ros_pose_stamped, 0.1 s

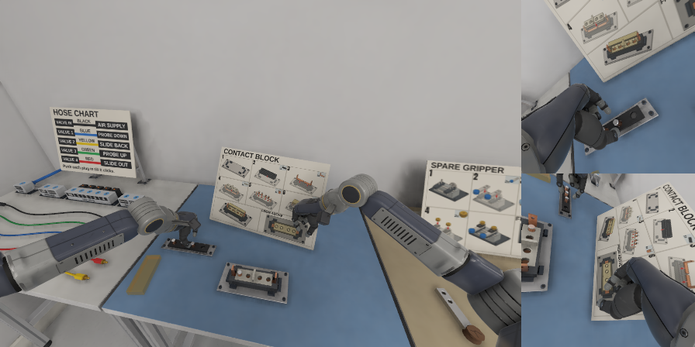R 560 -149 102, 0 0 -100, 71 71 0, 8, tips 15 30 125, 15 63 126, 7 44 74, -10 40 66, -21 39 59. L 582 219 49, 0 0 -100, -98 20 0, 17, tips 15 -24 124, 15 -69 126, 6 -44 74, -10 -40 66, -21 -39 59. Base. Camera 124 -2 578, 86 -2 -52, -3 -100 0
right_pose: {position: {x: 0.5595, y: -0.1490, z: 0.1024}, orientation: {x: -0.382, y: -0.924, z: -0.001, w: 0.000}}
right_gripper: {position: 0.0083}
right_thumb: {thumb_x: 0.0150, thumb_y: 0.0299, thumb_z: 0.1248}
right_index: {index_x: 0.0151, index_y: 0.0630, index_z: 0.1256}
right_middle: {middle_x: 0.0067, middle_y: 0.0436, middle_z: 0.0742}
right_ring: {ring_x: -0.0096, ring_y: 0.0400, ring_z: 0.0662}
right_little: {little_x: -0.0212, little_y: 0.0389, little_z: 0.0591}
left_pose: {position: {x: 0.5822, y: 0.2189, z: 0.0487}, orientation: {x: -0.632, y: 0.775, z: 0.001, w: 0.001}}
left_gripper: {position: 0.0171}
left_thumb: {thumb_x: 0.0153, thumb_y: -0.0242, thumb_z: 0.1241}
left_index: {index_x: 0.0151, index_y: -0.0689, index_z: 0.1256}
left_middle: {middle_x: 0.0064, middle_y: -0.0437, middle_z: 0.0745}
left_ring: {ring_x: -0.0099, ring_y: -0.0403, ring_z: 0.0659}
left_little: {little_x: -0.0211, little_y: -0.0395, little_z: 0.0595}
base: {forward: 0.0000, left: 0.0000, turn_left: 0.000}

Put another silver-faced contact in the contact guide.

right_pose: {position: {x: 0.5595, y: -0.1490, z: 0.1025}, orientation: {x: -0.382, y: -0.924, z: -0.001, w: 0.000}}
right_gripper: {position: 0.0080}
right_thumb: {thumb_x: 0.0149, thumb_y: 0.0298, thumb_z: 0.1248}
right_index: {index_x: 0.0150, index_y: 0.0627, index_z: 0.1256}
right_middle: {middle_x: 0.0067, middle_y: 0.0436, middle_z: 0.0744}
right_ring: {ring_x: -0.0097, ring_y: 0.0400, ring_z: 0.0655}
right_little: {little_x: -0.0209, little_y: 0.0389, little_z: 0.0592}
left_pose: {position: {x: 0.5823, y: 0.2191, z: 0.0369}, orientation: {x: -0.632, y: 0.775, z: 0.001, w: 0.000}}
left_gripper: {position: 0.0109}
left_thumb: {thumb_x: 0.0153, thumb_y: -0.0277, thumb_z: 0.1241}
left_index: {index_x: 0.0151, index_y: -0.0629, index_z: 0.1256}
left_middle: {middle_x: 0.0063, middle_y: -0.0430, middle_z: 0.0741}
left_ring: {ring_x: -0.0100, ring_y: -0.0404, ring_z: 0.0652}
left_little: {little_x: -0.0213, little_y: -0.0395, little_z: 0.0594}
base: {forward: 0.0002, left: 0.0000, turn_left: 0.000}
